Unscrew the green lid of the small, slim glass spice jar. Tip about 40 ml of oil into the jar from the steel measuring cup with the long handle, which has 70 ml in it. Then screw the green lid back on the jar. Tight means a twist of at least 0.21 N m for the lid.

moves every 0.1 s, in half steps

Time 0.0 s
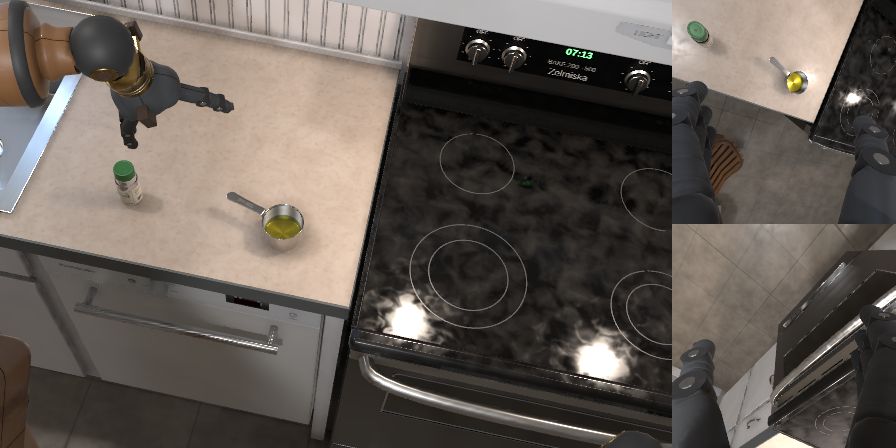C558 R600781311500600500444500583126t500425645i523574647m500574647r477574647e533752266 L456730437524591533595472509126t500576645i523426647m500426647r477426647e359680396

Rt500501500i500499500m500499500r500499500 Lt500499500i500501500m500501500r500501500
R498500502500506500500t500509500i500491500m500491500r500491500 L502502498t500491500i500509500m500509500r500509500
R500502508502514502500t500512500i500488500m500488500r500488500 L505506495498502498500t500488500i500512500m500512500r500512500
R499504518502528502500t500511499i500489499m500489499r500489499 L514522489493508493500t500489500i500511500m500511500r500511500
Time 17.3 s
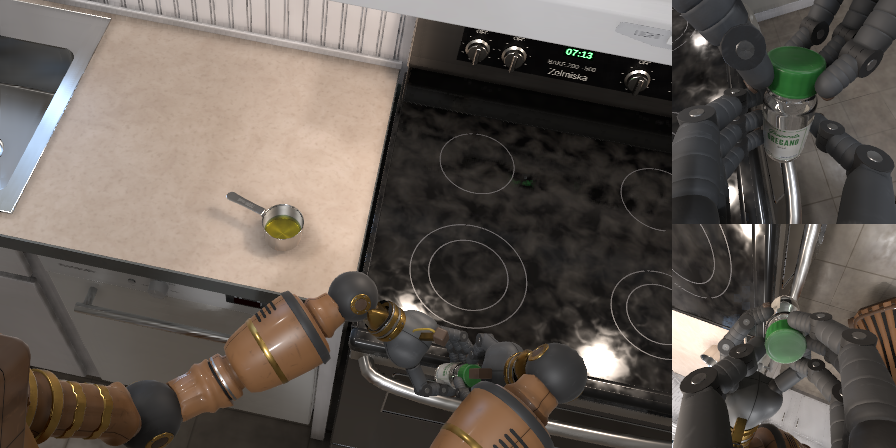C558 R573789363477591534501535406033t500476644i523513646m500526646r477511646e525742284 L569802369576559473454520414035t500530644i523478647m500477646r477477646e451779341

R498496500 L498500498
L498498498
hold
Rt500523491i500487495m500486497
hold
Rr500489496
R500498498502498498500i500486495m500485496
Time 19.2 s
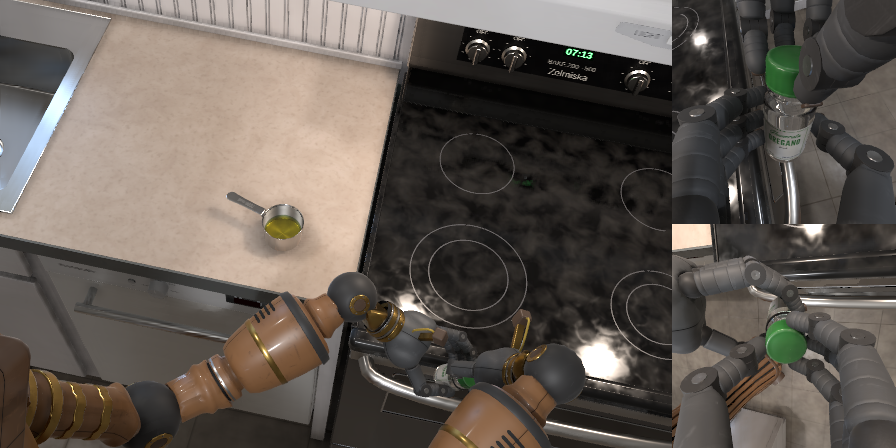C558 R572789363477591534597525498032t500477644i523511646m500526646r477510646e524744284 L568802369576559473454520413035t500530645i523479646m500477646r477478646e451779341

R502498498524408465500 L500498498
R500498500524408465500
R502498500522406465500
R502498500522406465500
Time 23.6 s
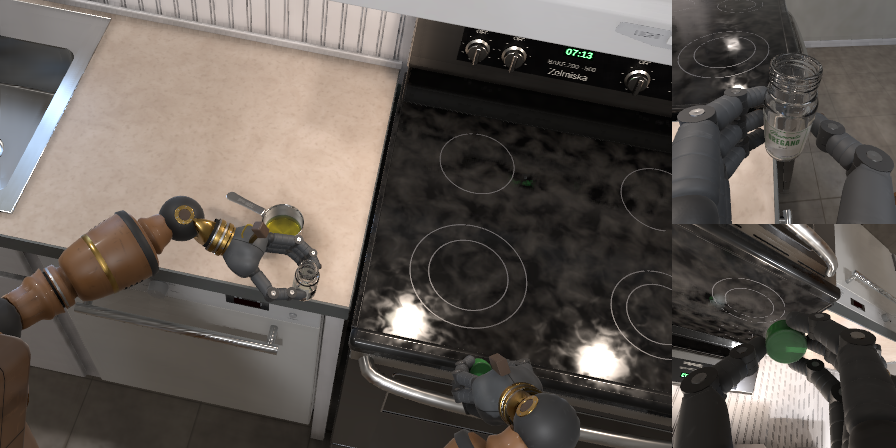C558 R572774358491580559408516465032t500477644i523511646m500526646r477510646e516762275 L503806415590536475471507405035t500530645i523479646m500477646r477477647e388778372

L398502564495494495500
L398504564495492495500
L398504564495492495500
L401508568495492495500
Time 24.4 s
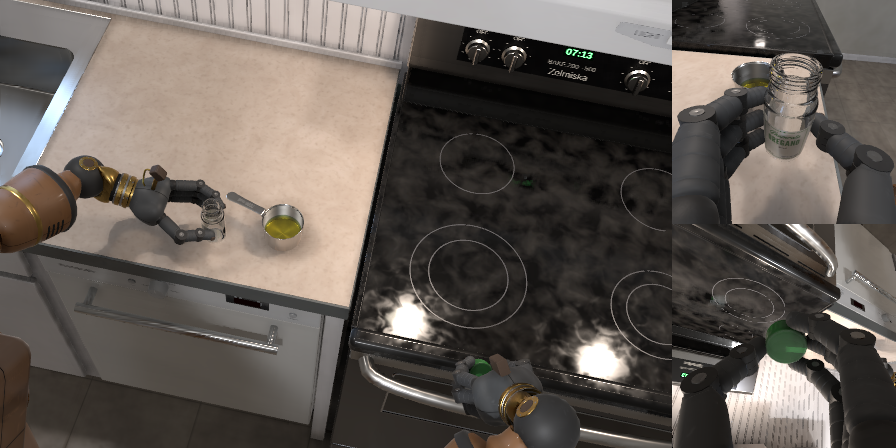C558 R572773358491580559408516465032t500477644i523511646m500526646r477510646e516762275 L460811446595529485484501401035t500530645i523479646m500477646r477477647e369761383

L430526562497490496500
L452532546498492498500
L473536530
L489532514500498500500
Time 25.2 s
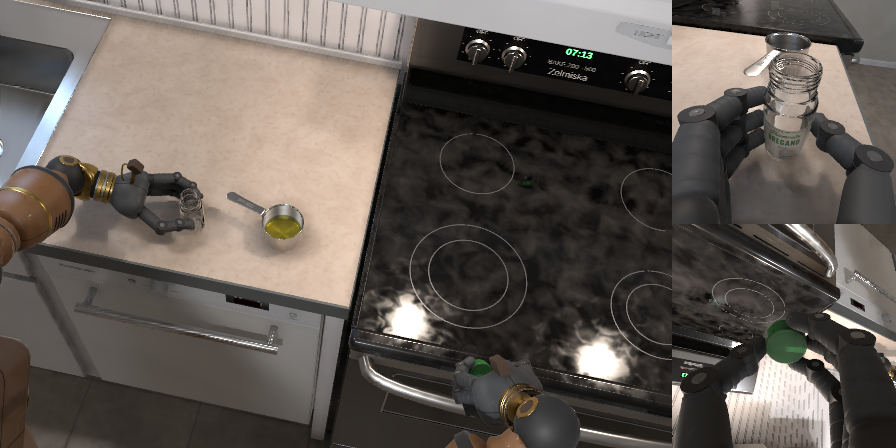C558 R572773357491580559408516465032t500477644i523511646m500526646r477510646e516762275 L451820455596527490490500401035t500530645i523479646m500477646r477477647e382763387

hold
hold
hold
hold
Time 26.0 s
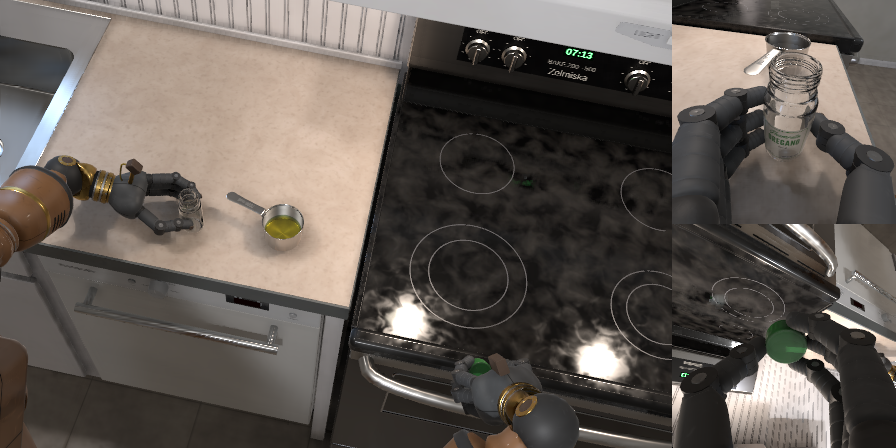C558 R572773358491580559408516465032t500477644i523511646m500526646r477510646e516762275 L450820455596527490490500401035t500530645i523479646m500477646r477477647e382763387

R502500500 L502504500
Lt500476492i500511497m500515495r500513496
Lt500492498i500504499m500505499r500504499
Lt500501500i500499500m500499500r500499500
L502504500t500502500i500498500m500498500r500498500
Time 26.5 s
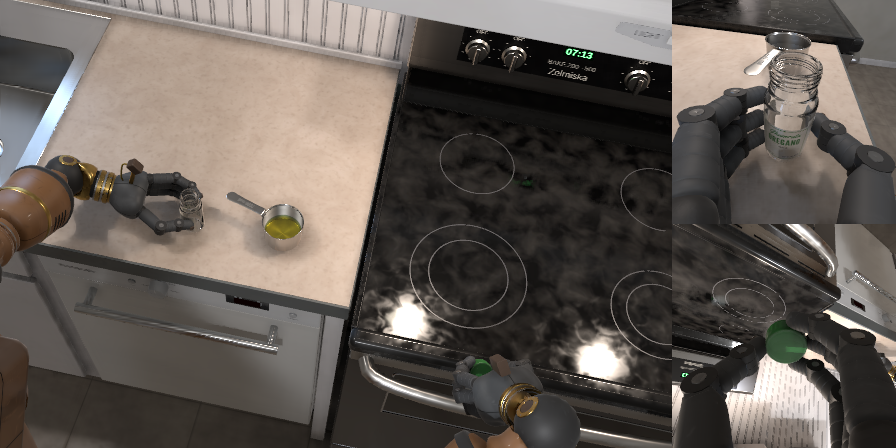C558 R572773358491580559408516465032t500477644i523511646m500526646r477510646e516762275 L451820455596527490489500401038t500532645i523478647m500476646r477477647e382763387

Rt500526489i500487495m500479492r500488495 Lt500503500i500497500m500497500r500497500
R498500502 L500502500t500503500i500496500m500496500r500496500
Lt500512500i500485500m500487501r500485500
Lt500519500i500477500m500479501r500478500
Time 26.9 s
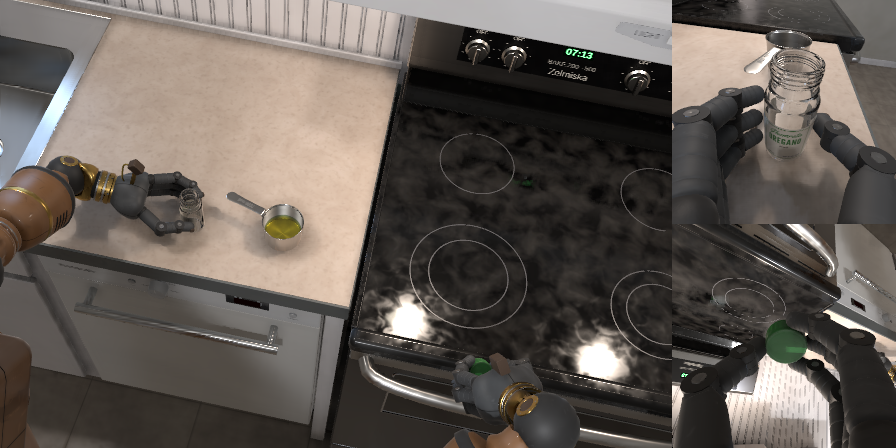C558 R572774358491580559408516465032t500477644i523511646m500526646r477510646e516762275 L451821456596527490490500401048t500536645i523472647m500470646r477470647e383763387

R500498498 Lt500525500i500472500m500474500r500473499
Lt500523500i500474499m500475499r500475499
Lt500515499i500483499m500483499
Lt500507499
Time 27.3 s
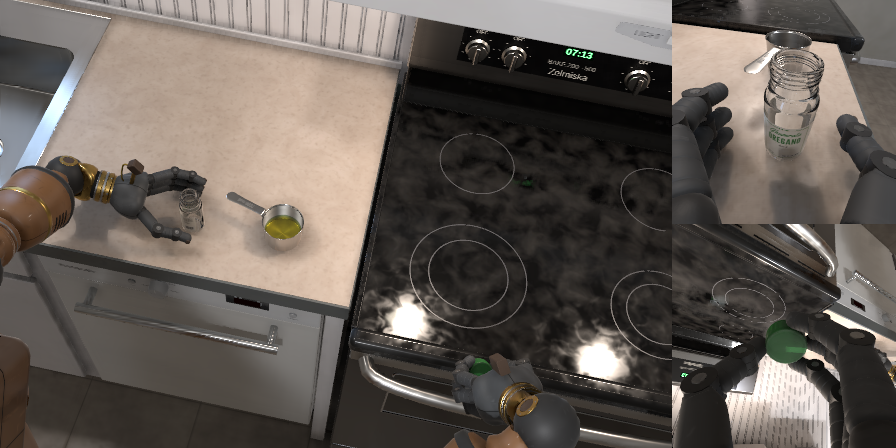C558 R572774358491580559408516465032t500477644i523511646m500526646r477510646e516762275 L451821455596527490490500401102t500561645i523441647m500441647r477441647e382763387

hold
Lt500501500
hold
hold
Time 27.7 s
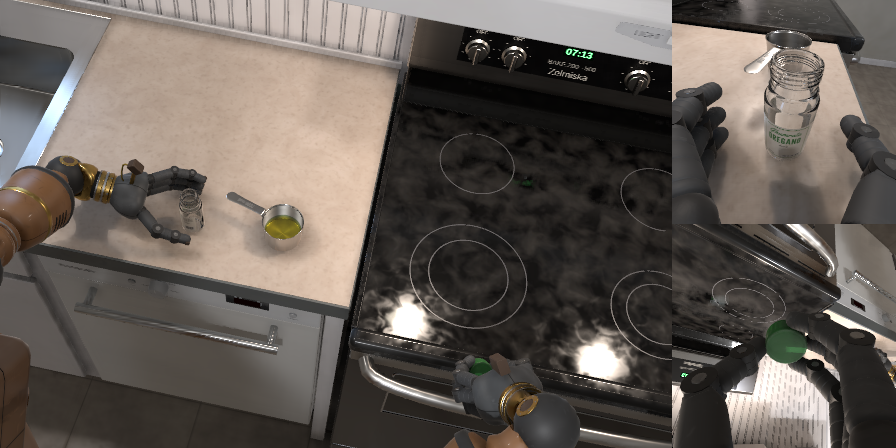C558 R572774358491580559408516465032t500477644i523511646m500526646r477510646e516762275 L451821455596527490490500401107t500563645i523438646m500438646r477438647e382763387

hold
L494496499
L486492501
R498498498 L472486501
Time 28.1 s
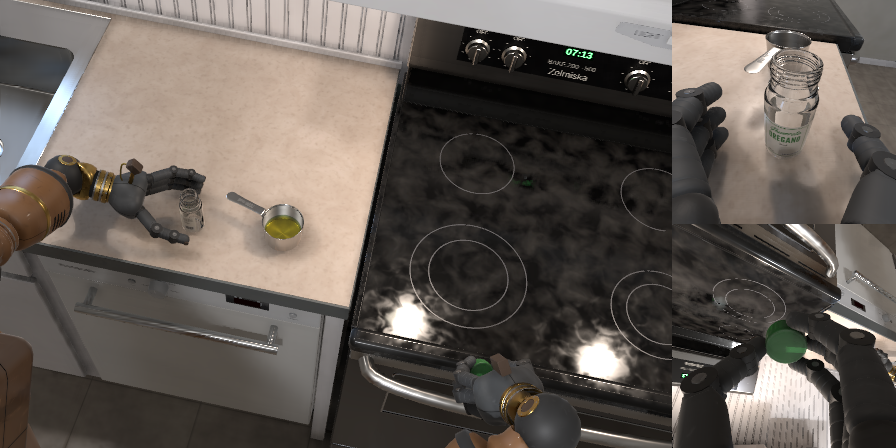C558 R573774358491580559408516465032t500477644i523511646m500526646r477510646e516762275 L450820456596527490489500401108t500564645i523438646m500438646r477438647e381763387

L460476504
L453462509495500505500
L458446516492502510500
L481426520487502517500
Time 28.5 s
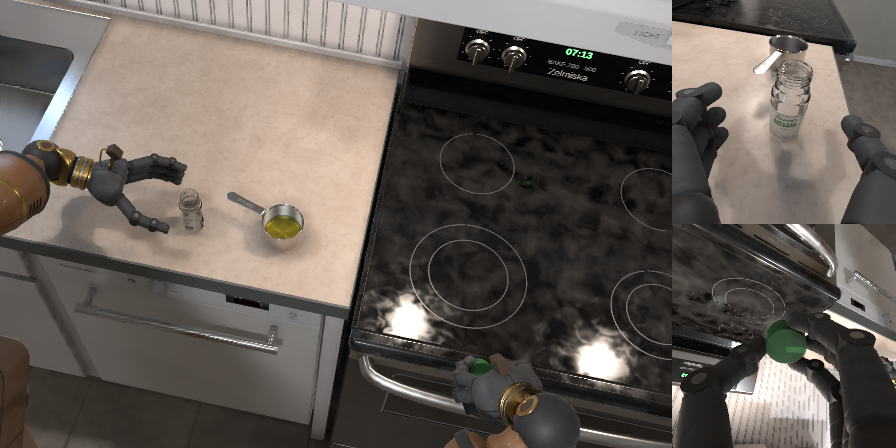C558 R572774358491580559408516465032t500477644i523511646m500526646r477510646e516762275 L441812458594531489489497401108t500564645i523438646m500438646r477438647e372757388

L510412519484500523500
L545412514485500529500
L574426506492500532500
L595454496502502532500
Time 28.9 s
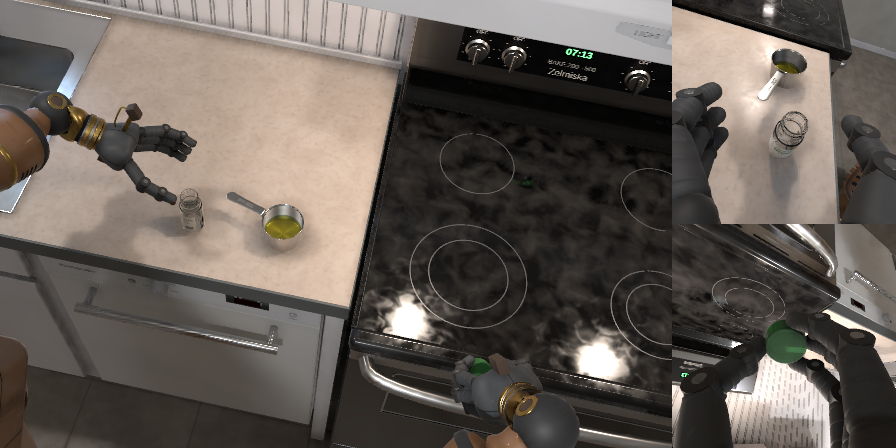C558 R572773358491580559408516465032t500477644i523511646m500526646r477510646e516762275 L449795461586549485491485402108t500564645i523438646m500438646r477438647e366745393

L602480489510502533500
L598504479515502534500
L590522472517502535500
L581536468517500535500
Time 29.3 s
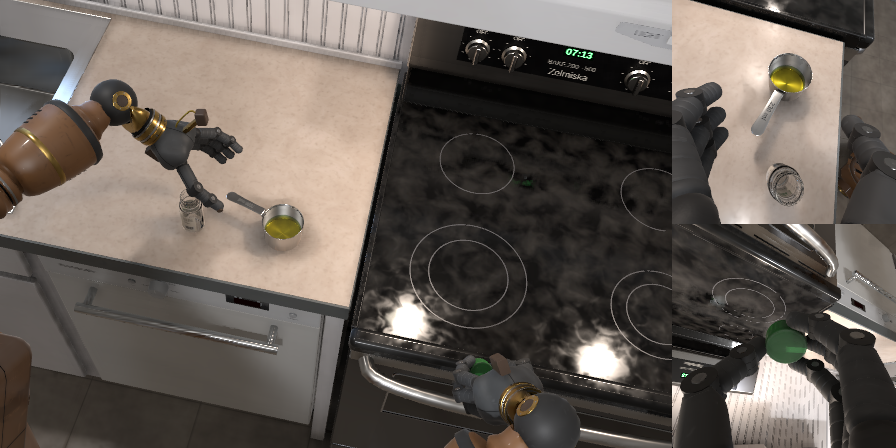C558 R572774358491580559408516465032t500477644i523511646m500526646r477510646e516762275 L470796456571570489492492401108t500564645i523438646m500438646r477438647e378752394

L571542466515498538500
L553538469513496534500
L536528477509494525500
L518516486505496513500
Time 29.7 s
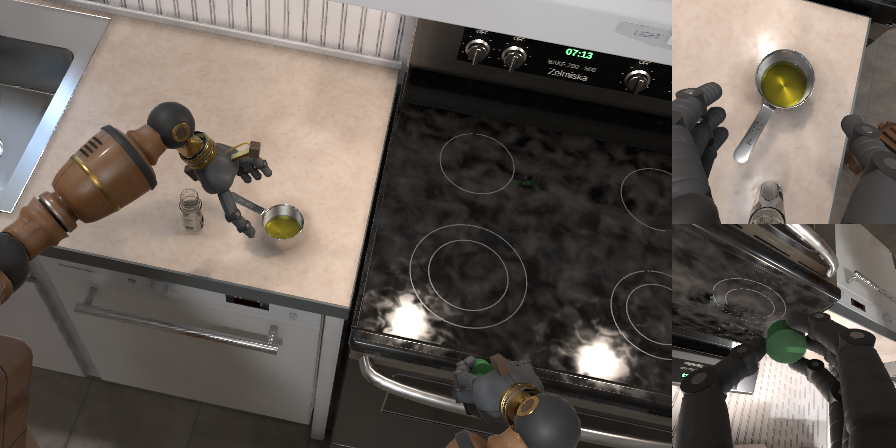C558 R573774358491580559408516465032t500477644i523511646m500526646r477510646e516762275 L482804450552585497496499400108t500564645i523438646m500438646r477438647e392763390

L505506495501498506500
hold
hold
hold
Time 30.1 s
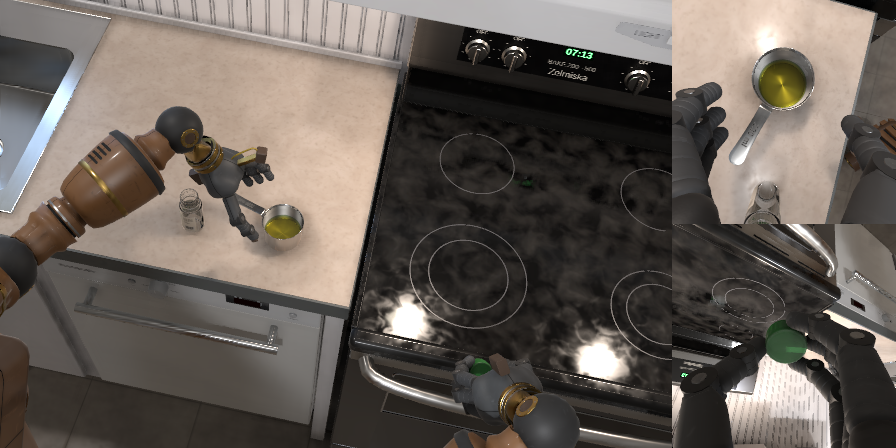C558 R572774358491580559408516465032t500477644i523511646m500526646r477510646e516762275 L483805450550586498497500400108t500564645i523438646m500438646r477438647e394764389

hold
hold
hold
L498500500
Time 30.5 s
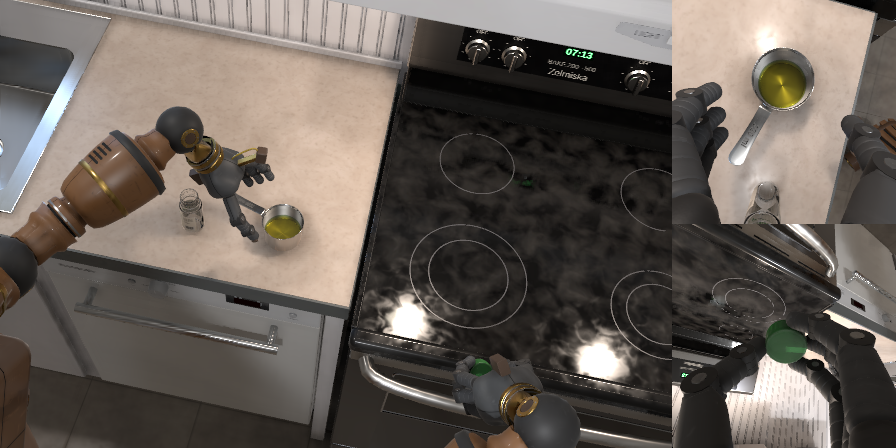C558 R572774358491580559408516465032t500477644i523511646m500526646r477510646e516762275 L483805450550586498497500400108t500564645i523438646m500438646r477438647e394764389

hold
hold
hold
L506506499t500494500i500505500m500505500r500505500
L512516500
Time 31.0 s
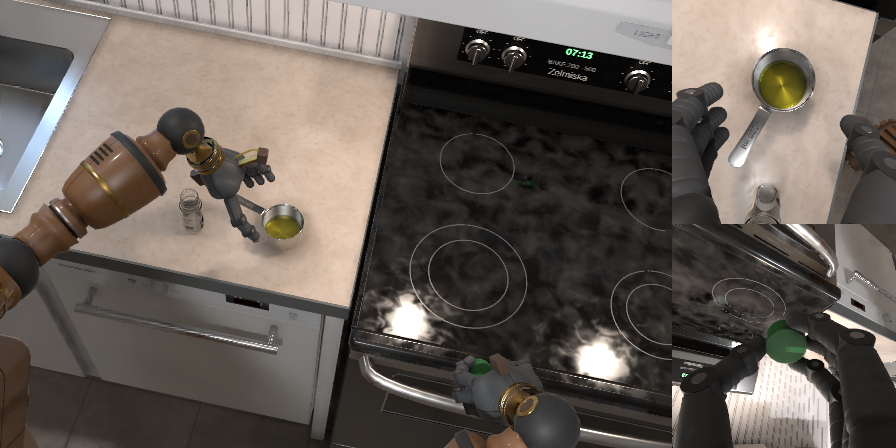C558 R572774358491580559408516465032t500477644i523511646m500526646r477510646e516762275 L483806450550586498497500400103t500561645i523440646m500441646r477440647e395764389

L522530500i500505500m500506500r500505500
L531540500i500505500m500505500r500505500
L535548499t500498500
L535550499t500498500i500503500r500503500
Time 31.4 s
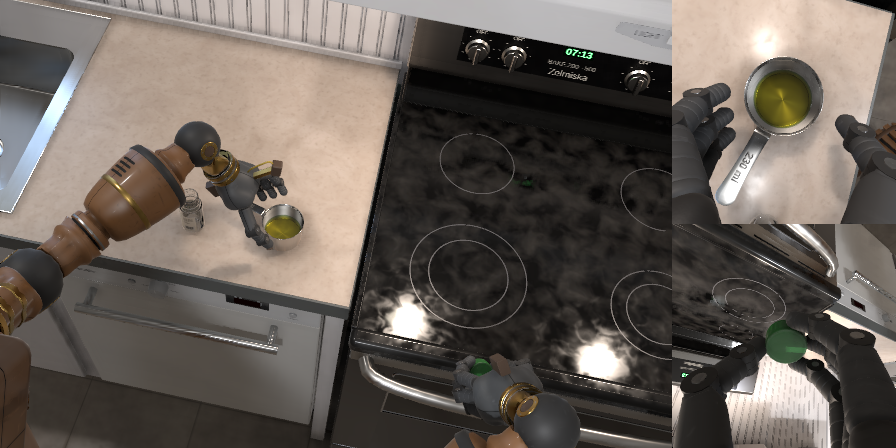C558 R572774358491580559408516465032t500477644i523511646m500526646r477510646e516762275 L490815450550586498496499400094t500558645i523446646m500446646r477446647e403768387

L530542498502500500500t500497500
L520530498i500503500m500503500r500502500
L510516498t500490501i500506501m500506501r500506501
L506508499t500498500i500502500m500502500r500502500
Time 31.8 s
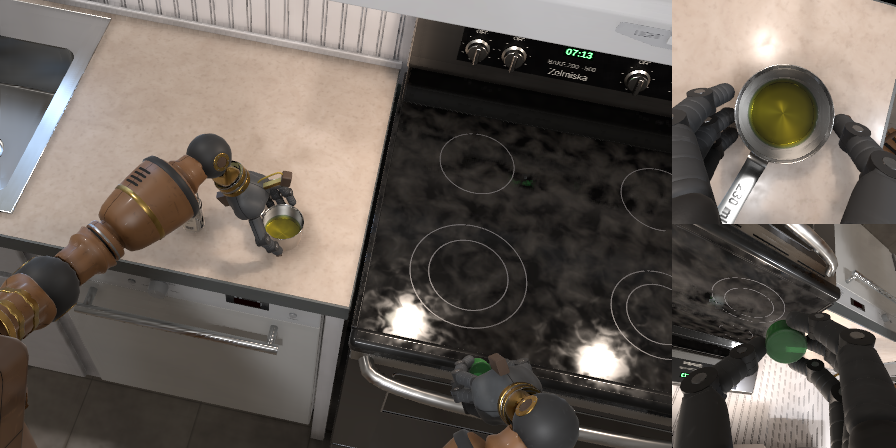C558 R572774358491580559408516465032t500477644i523511646m500526646r477510646e516762275 L493821450550586498496500400085t500553645i523450647m500450647r477449647e410769385

L506504499i500498500m500498500r500499500
Li500497500
L502500500
Lt500501500
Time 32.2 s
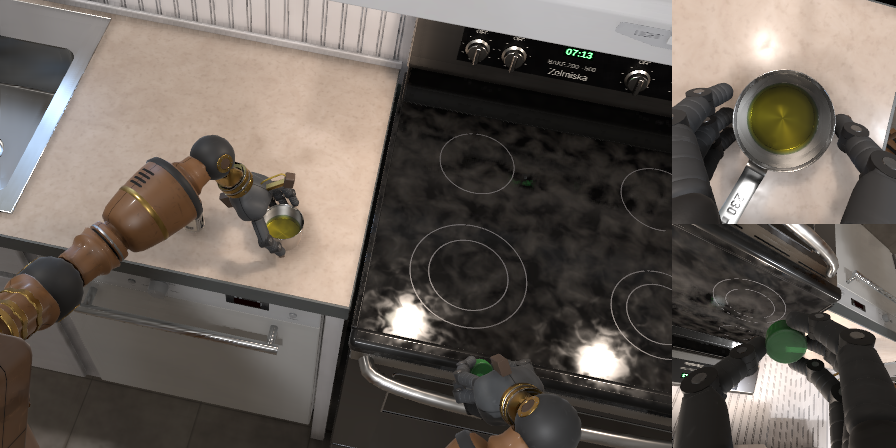C558 R573774358491580559408516465032t500477644i523511646m500526646r477510646e516762275 L495822450550586498496500400089t500554645i523447647m500447647r477448647e411769384

hold
R496498501 L496498501
L496500501t500494500i500504500m500505500r500505500
Rt500526490i500486494m500478491 L500504500t500494500
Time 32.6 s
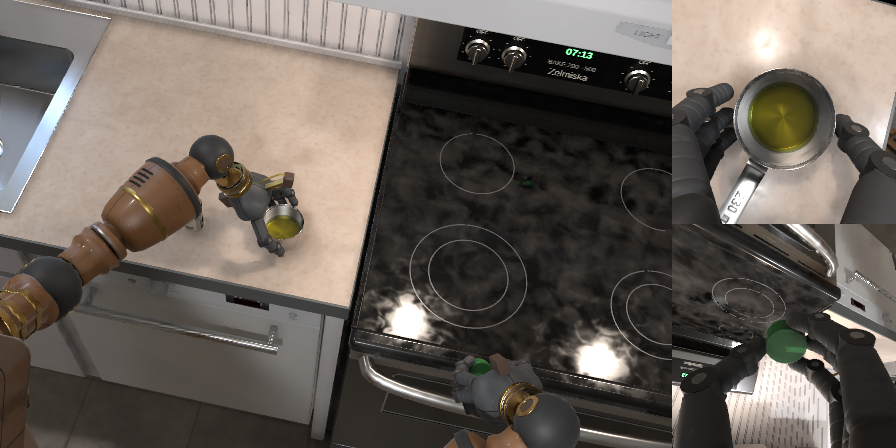C558 R572774358491580559408516465032t500477644i523511646m500526646r477510646e516762275 L494822450550586498496500400085t500552645i523449647m500449647r477450647e410769384

L502506500t500495500i500504500m500505500
Li500505500m500505500r500505500
Li500505500m500505500r500505500
Lt500498500i500505500m500505500r500505500
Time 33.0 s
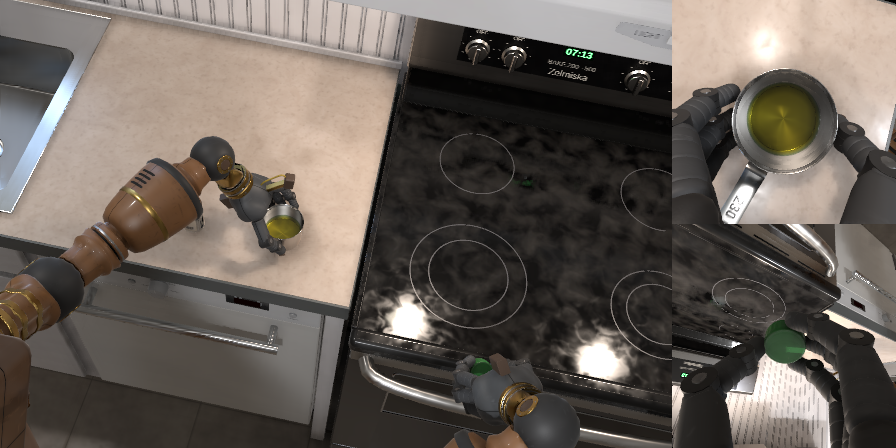C558 R572774358491580559408516465032t500476645i523510646m500525645r477509646e516762275 L495823450550586498496500400076t500549645i523454647m500455647r477455647e411769384

Lt500497500i500505500m500505500r500505500
Lt500496500i500505500m500505500r500505500
Lt500496500i500505500m500499500r500505500
Lt500501500i500505500r500505500
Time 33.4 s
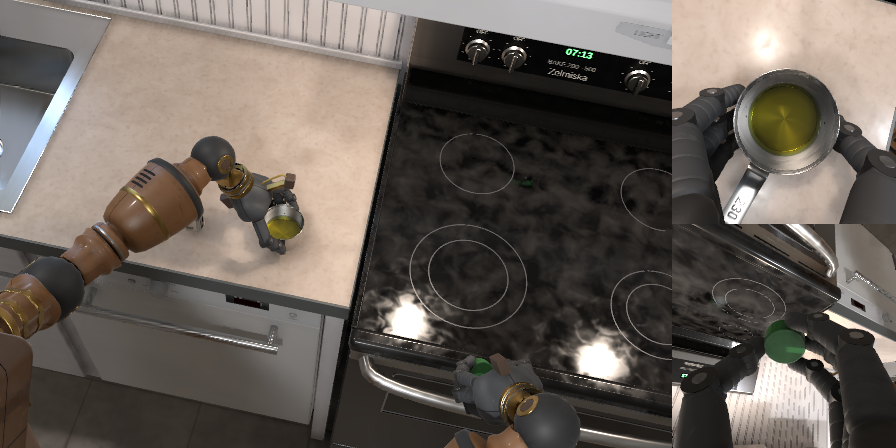C558 R572774358491580559408516465032t500476645i523510646m500525645r477509646e516762275 L495823450550586498496500400072t500547645i523460647m500457647r477461647e411769384

R500498498 L498498498i500505500m500499500r500505500
Li500505500r500505500
Li500499500r500505500
Lt500498500i500500499r500500499
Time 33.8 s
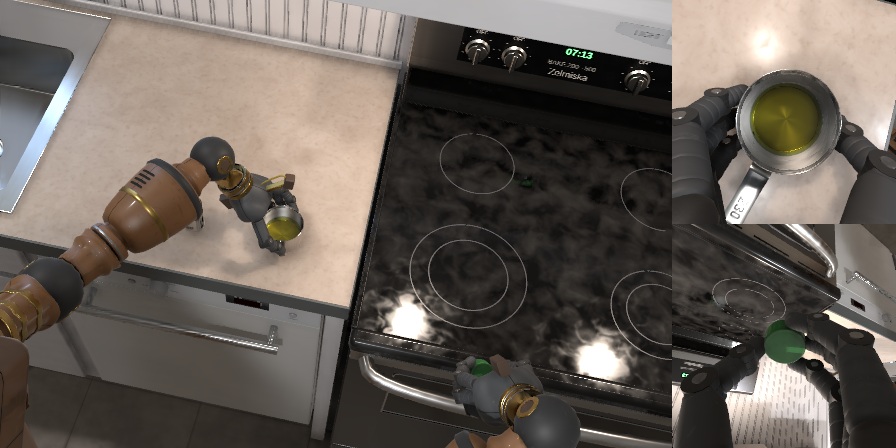C558 R572774357491580559408516465032t500476645i523510646m500525645r477509646e516762275 L495823450550586498496500400075t500549645i523462647m500456647r477465647e411769384

R498498502 Lt500485499i500506499m500507500r500505499
Lt500472496i500514498m500514499r500511498
Lt500465493i500518497m500517498r500518497
R500500498 Li500519497
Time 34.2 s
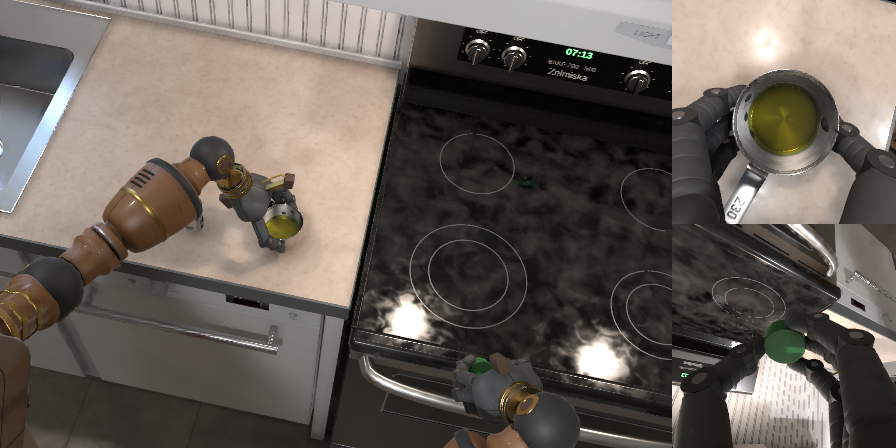C558 R572773358491580559408516465032t500476645i523510646m500525645r477509646e516762275 L495823450550586498497500400068t500544645i523463646m500459647r477464646e411769384

L502496498t500466492i500521496m500519497r500521496
L502490498
L498482500
Rt500528488i500488495m500480492r500490495 L494474501
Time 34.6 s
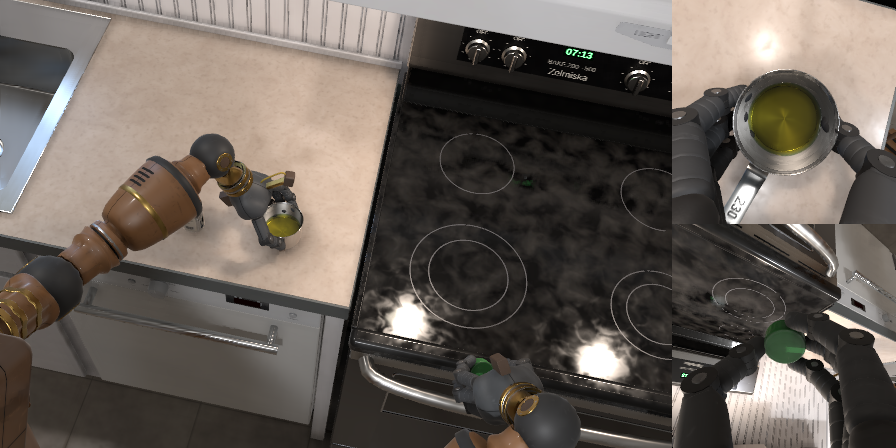C558 R572774358491580559408516465032t500476645i523510646m500525645r477509646e516762275 L495821450550586498497500400068t500544645i523463646m500459646r477465646e410769385

L486464501500502502500
L476456503
L467450508502504500500
L457446510502506502500
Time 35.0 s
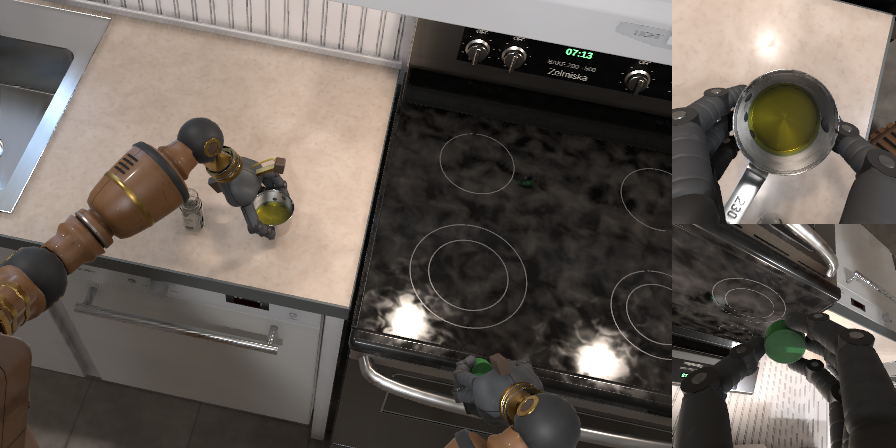C558 R572774358491580559408516465032t500476645i523510646m500525645r477509645e516762275 L489811451550587498494501400068t500544645i523463646m500459646r477465646e405767387

L446442514503508504500
L438440518505512505500
L435442523508516509500
L435444525511520514500
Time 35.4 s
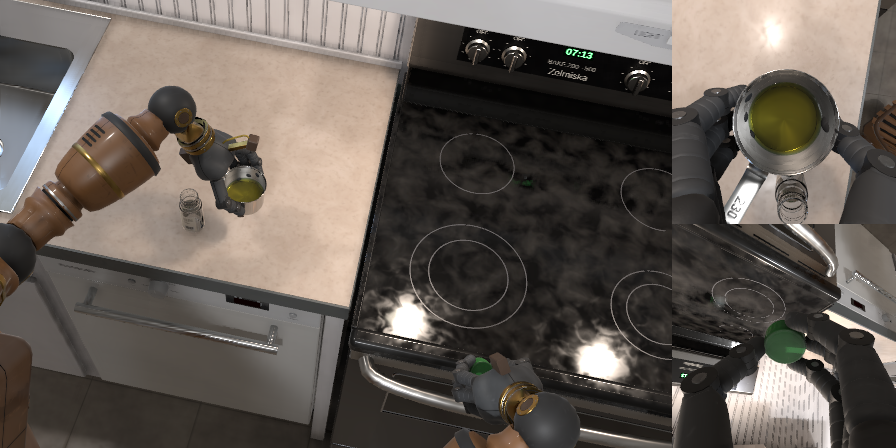C558 R572774358491580559408516464032t500476645i523510646m500525645r477509645e516762275 L475799456544590498484506401068t500544645i523463646m500459646r477465646e394760392

L434450525514524518500
R500498498 L434458525516526521500
R502500498 L435470523519528525500
L435484521519528527500
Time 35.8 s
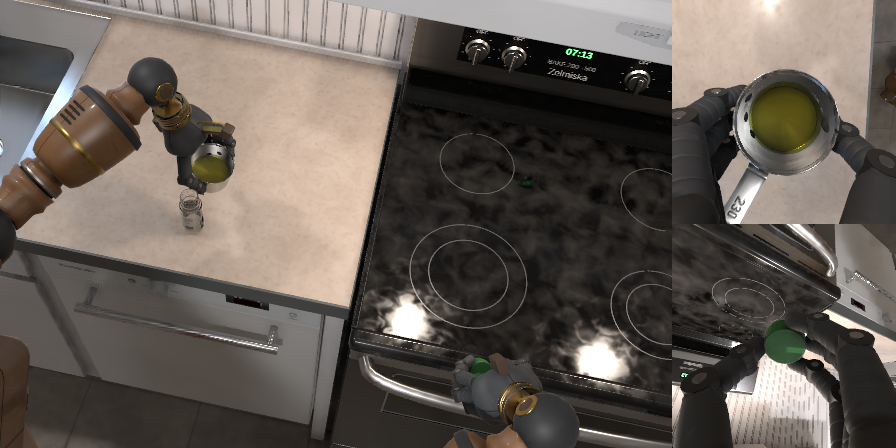C558 R572774358491580559408516465032t500476645i523510646m500525645r477509645e516762275 L460791461529596503463514408068t500544645i523463646m500459646r477465646e388753396

L432498519517528527500
L436508514515526528500
L443516509515522526500
L452520505512516520500
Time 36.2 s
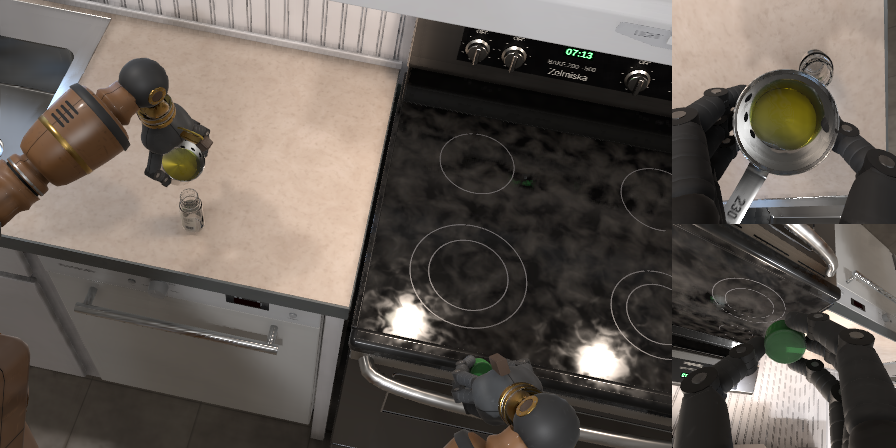C558 R572774358491580559408516465032t500476645i523510646m500525645r477509645e516762275 L447794464511599511444515418068t500544645i523463646m500459646r477465646e383751397

L466518502507510515500
L480512500504508509500
L490508500503504506500
hold
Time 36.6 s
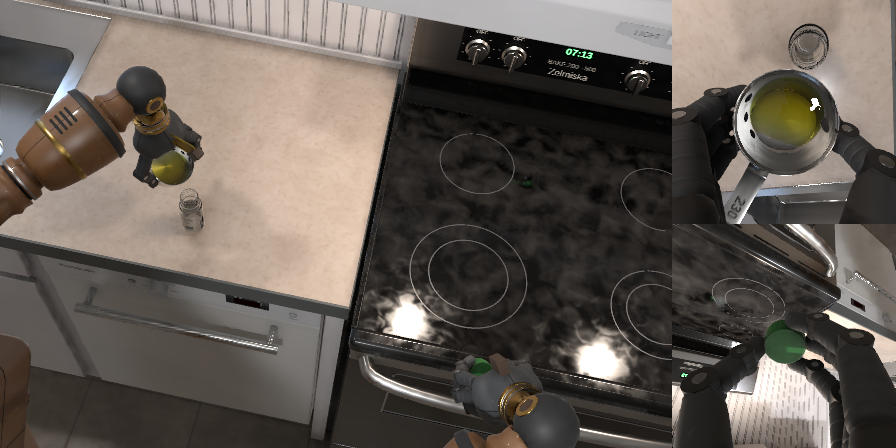C558 R572774358491580559408516465032t500476645i523510646m500525645r477509645e516762275 L443797465506599514440514422068t500544645i523463646m500459646r477465646e380751396

R500498500 L500500498
hold
hold
Rm500480493r500490497
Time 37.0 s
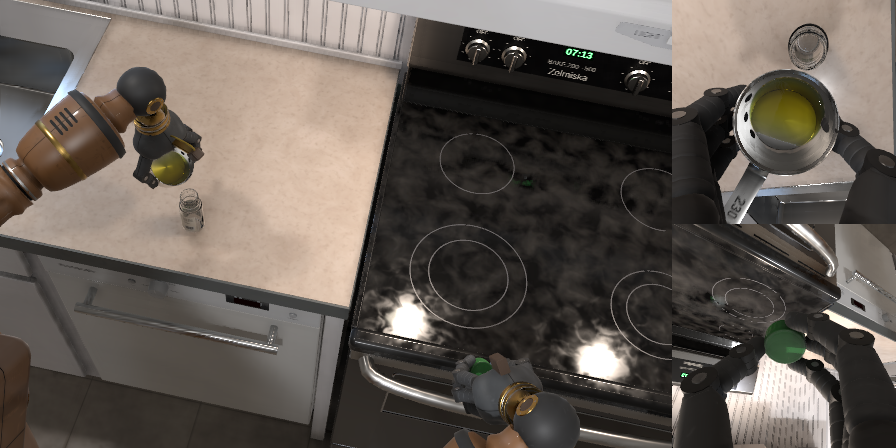C558 R572774358491580559408516465032t500476645i523510646m500525645r477509645e516762275 L443797465506599514440514421068t500544645i523463646m500459646r477465646e381751396

hold
hold
hold
hold
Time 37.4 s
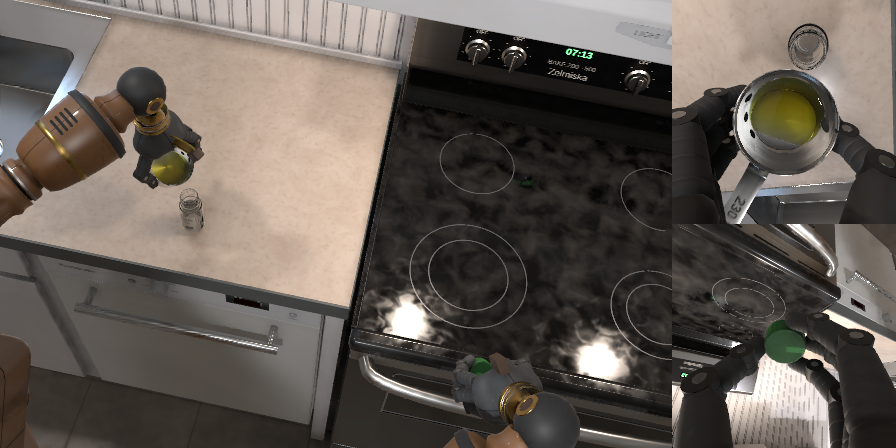C558 R572774358491580559408516465032t500476645i523510646m500525645r477509646e516762275 L443797465506599514440514421068t500544645i523463646m500459646r477465646e381751396

hold
hold
L500500498502500502500
L501498496
